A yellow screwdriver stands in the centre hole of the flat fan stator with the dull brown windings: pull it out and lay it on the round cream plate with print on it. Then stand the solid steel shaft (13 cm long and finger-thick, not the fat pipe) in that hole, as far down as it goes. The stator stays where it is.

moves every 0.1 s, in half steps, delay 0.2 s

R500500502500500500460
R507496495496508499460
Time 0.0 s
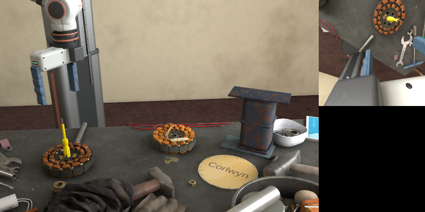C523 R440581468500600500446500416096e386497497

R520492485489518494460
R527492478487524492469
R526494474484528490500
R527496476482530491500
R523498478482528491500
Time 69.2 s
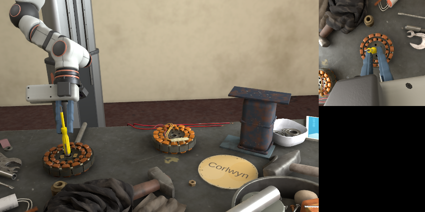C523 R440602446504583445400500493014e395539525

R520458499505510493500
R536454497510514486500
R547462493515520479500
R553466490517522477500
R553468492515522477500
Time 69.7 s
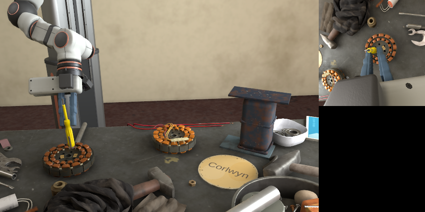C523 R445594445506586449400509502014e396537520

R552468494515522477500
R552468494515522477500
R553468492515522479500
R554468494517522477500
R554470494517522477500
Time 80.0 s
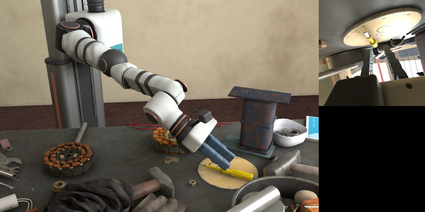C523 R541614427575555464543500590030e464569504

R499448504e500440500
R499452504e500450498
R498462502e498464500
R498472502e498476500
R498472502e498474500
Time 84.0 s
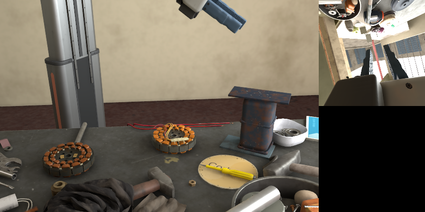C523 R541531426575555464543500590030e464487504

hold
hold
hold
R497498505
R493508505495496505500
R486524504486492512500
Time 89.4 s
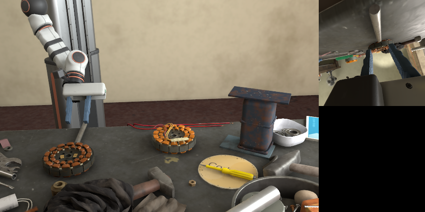C523 R431612482501563422600500502042e392536558

R522540499
R518532499
R512522500
R508514501
R505508503
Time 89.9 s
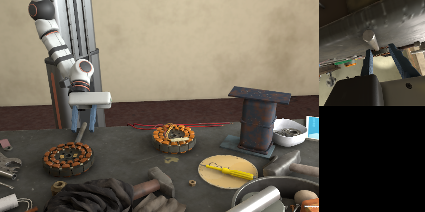C523 R435621482501563422600500502042e400540555

R502502502
R502500502500502500500
hold
hold
hold
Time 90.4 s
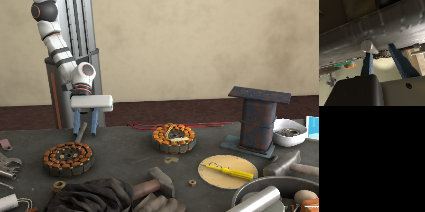C523 R436622482501563422600500501042e402540554

R502500502500500500460
R502500502500500500460
R502500502500500500460
R502500500502500500463
R500500500
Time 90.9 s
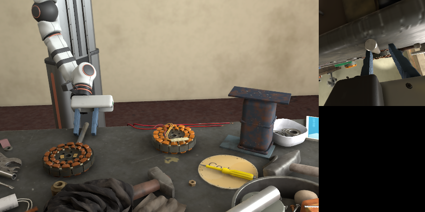C523 R436622482500563422600500501027e402540554

hold
hold
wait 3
R500500500500500500500
hold
R502480502
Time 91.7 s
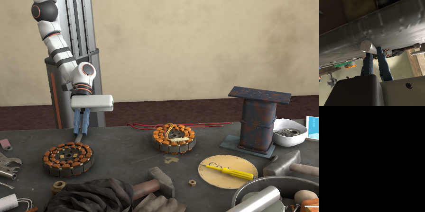C523 R436622482501563422600500501013e401540554

R502448500
R503434495501508494500
R502438490502520486500
R504452485503526481500
R505466483503528481500
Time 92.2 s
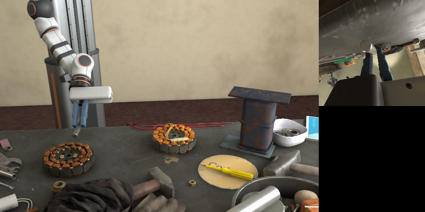C523 R436612481500564423600496497013e395537558

R505476483503530481500
R505482483505530479500
R503486483505528477500
R503488483503528479500
R503488483505528479500
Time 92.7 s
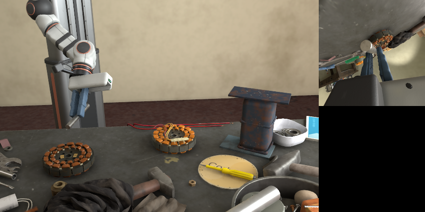C523 R437604476493569428592477469013e396538556

R503490483505528479500
R503492483505528479500
R505494483505528479500
R505494483505528479500
R504492485505528479500
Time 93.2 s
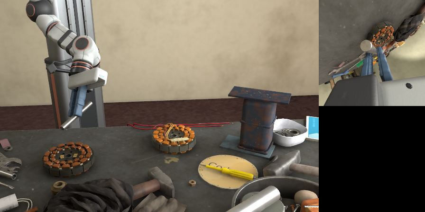C523 R437602471489574434574462444013e398539550

R504492485505528479500
R503494483505528479500
R503494483505528479500
R503492483503528479500
R504492485503528479500
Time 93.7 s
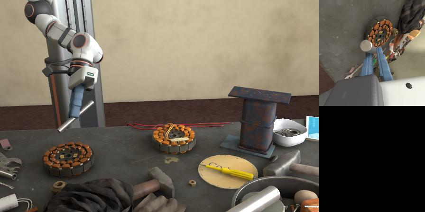C523 R438601466488580442546452425013e399539543

R504494485505528479500
R503492483505528479500
R503494483505528479500
R504494485505528479500
R504492485505528479500
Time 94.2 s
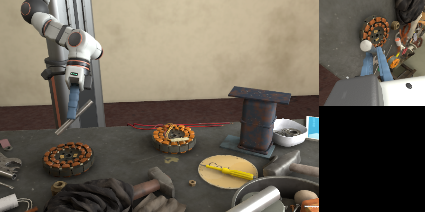C523 R438600461490585448513450415013e399537536

R504492485505528479500
R503492483505528479500
R503494483505528479500
R503494483505528479500
R504492485505528479500
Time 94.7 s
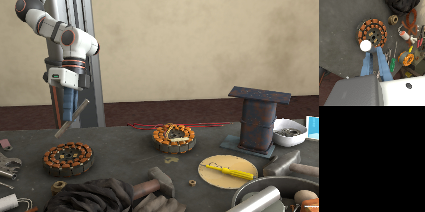C523 R439598456495589455479455413013e397534529

R504492485505528479500
R503492483505528479500
R503494483505528479500
R504496485505528479500
R504496485505528479500
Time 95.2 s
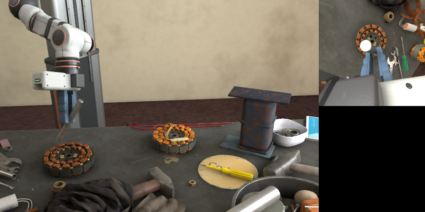C523 R440597451502592461447468421013e395530522

R502496484505528479500
R502498484505528477500
R503500483505528477500
R504504485505528479500
R504508485503526481500
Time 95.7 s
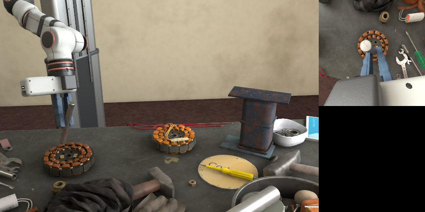C523 R440597446512592463423486438013e394527518

R502514490504522485500
R501516494503514491500
R502514498499506496500
R502510502
R501504504
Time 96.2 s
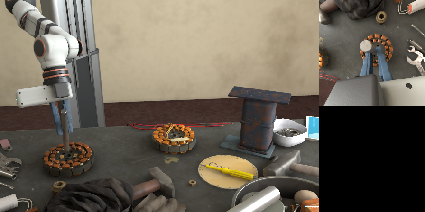C523 R441601442518592464411499454013e398528518

R500500502500500500500
R500498502
hold
hold
hold
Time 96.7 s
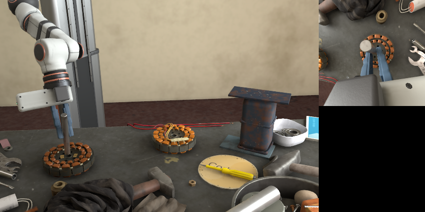C523 R441602443518591464411500455013e398529518

hold
R501496504
R499496504
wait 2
R500500502
R500506502
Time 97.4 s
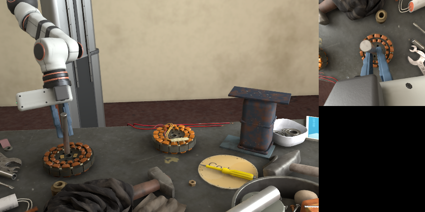C523 R441602443518591464411500455013e398528518

R502512502
R502508502
hold
R500498502
hold
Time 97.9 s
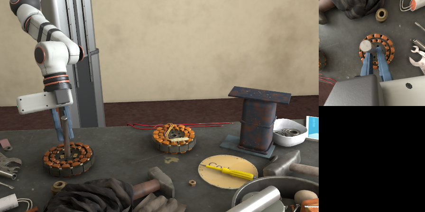C523 R441604443518591464411500455013e399529518

hold
R502500502
R502502502
R502502500
hold
R502502500498500498500
R502502500493500497500
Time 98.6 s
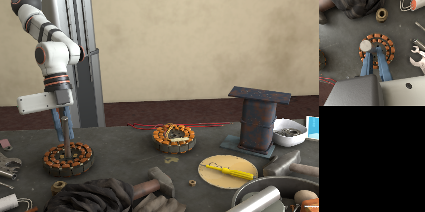C523 R441605443518591464411500455013e400530518

R500502500489500496500
R499502504487500494500
R499502506485500492500
R499502506485500492500
R497504507487500494500
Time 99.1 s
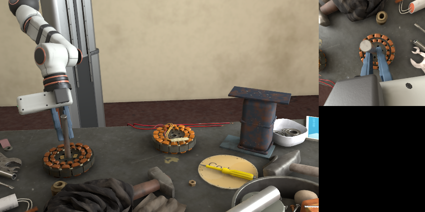C523 R440604443522586455411499455013e396530522

R497504509487500494500
R497506509489500494500
R499506508493500495500
R499508506495500497500
R501510504
